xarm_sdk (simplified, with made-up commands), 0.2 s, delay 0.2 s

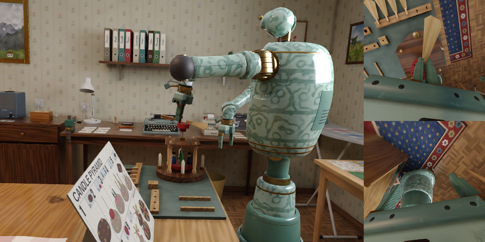R 370 -173 85, 0 1 -100, 0 -100 -1, 110. L 377 273 281, 18 4 -98, 21 -98 0, 7. Base. Camera -486 1351 483, 61 -78 -15, -78 -62 5
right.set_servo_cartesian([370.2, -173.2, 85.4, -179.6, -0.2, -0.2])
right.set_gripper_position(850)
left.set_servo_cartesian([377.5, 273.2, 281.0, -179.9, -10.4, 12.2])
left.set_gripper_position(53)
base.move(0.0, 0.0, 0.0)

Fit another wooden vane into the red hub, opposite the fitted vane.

right.set_servo_cartesian([370.2, -173.0, 85.4, -179.7, -0.1, -0.2])
left.set_servo_cartesian([378.7, 273.1, 275.5, -180.0, -9.2, 12.3])
left.set_gripper_position(0)
